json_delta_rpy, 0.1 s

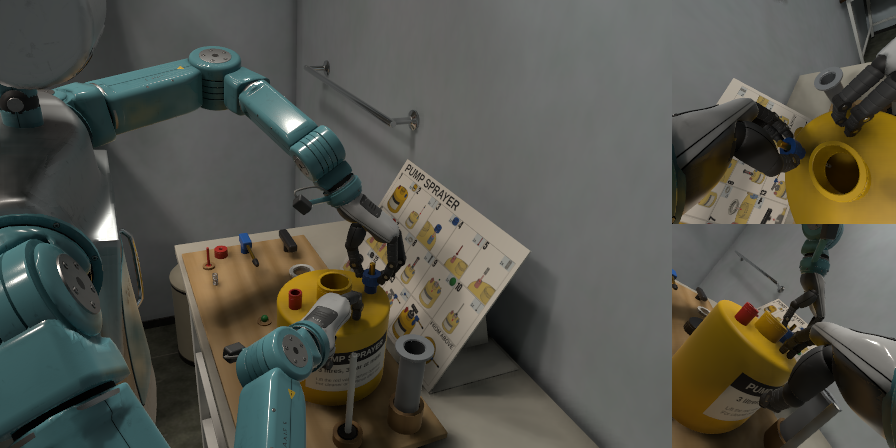R 425 -46 150, 43 34 -83, 65 52 55, 71, tips 15 4 124, 24 89 126, 7 91 125. L 517 36 199, 0 1 -100, -81 58 0, 22, tips 14 -27 124, 23 -64 125, 6 -65 125. Base. Camera 143 -644 696, 36 81 -47, 92 -39 5

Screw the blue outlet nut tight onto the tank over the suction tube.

{"right": {"grip": 0.58}, "left": {"position": {"x": -0.5, "y": 0.2, "z": -0.1}, "rotation": {"roll": -0.1, "pitch": 0.0, "yaw": -8.1}, "grip": 0.08}}
